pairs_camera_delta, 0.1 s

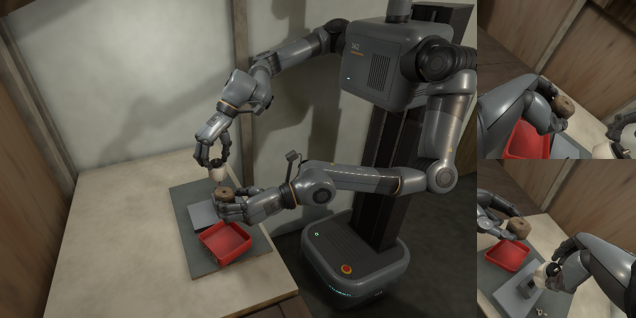R -67 7 798, 2 85 52, -81 33 -49, 36, tips 17 17 124, 26 70 125, 6 70 125, -14 43 57. L -27 104 701, -78 0 62, 54 -50 68, 40, tips 17 -17 123, 26 -74 125, 6 -74 125, -14 -43 56. Base. Camera 653, -6 -83 -55

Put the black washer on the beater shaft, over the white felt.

R: position x=+0 y=+0 z=+1 grip=+11 thumb thumb_x=+0 thumb_y=-5 thumb_z=+0 index index_x=+1 index_y=+7 index_z=+0 middle middle_x=+0 middle_y=+5 middle_z=+0 ring ring_x=+0 ring_y=-1 ring_z=+5 | L: position x=+0 y=+0 z=+0 grip=-15 thumb thumb_x=+2 thumb_y=-15 thumb_z=-3 index index_x=+1 index_y=+6 index_z=-1 middle middle_x=-1 middle_y=+8 middle_z=-3 ring ring_x=+0 ring_y=+0 ring_z=+0 | base forward=+0 left=+0 turn_left=+0.0
